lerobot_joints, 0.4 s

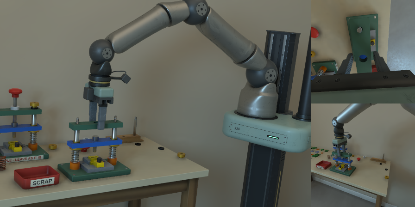R joints 29 52 8 70 -7 59 0, 629 -273 959, 0 0 -100, 36 93 0, 51. Torso joints 579. Base. Camera 1640 654 1304, -80 -56 -19, -59 80 9
{"j1.pos": 29.2, "j2.pos": 51.8, "j3.pos": 7.8, "j4.pos": 69.5, "j5.pos": -7.2, "j6.pos": 58.9, "j7.pos": 0.4, "grip.pos": 46, "t1.pos": 578.6, "forward.pos": 0.0, "left.pos": 0.0, "turn_left.pos": 0.0}

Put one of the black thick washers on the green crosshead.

{"j1.pos": 29.3, "j2.pos": 51.0, "j3.pos": 7.8, "j4.pos": 69.8, "j5.pos": -7.0, "j6.pos": 59.5, "j7.pos": 0.5, "grip.pos": 46, "t1.pos": 578.6, "forward.pos": 0.0, "left.pos": 0.0, "turn_left.pos": 0.0}
